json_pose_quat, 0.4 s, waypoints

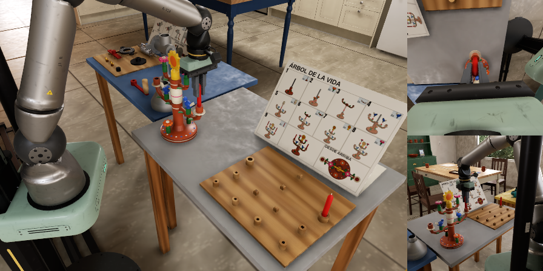R 462 218 1032, -1 0 -100, -84 -54 1, 13. Base. Camera 372 -649 1514, 9 79 -60, 99 -12 -1
{"arm": {"position": [0.462, 0.218, 1.032], "rotation": [0.003, 0.877, -0.480, -0.002], "gripper": 0.013}, "base": [0.000, 0.000, 0.000]}

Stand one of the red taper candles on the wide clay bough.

{"arm": {"position": [0.462, 0.218, 1.029], "gripper": 0.010}}
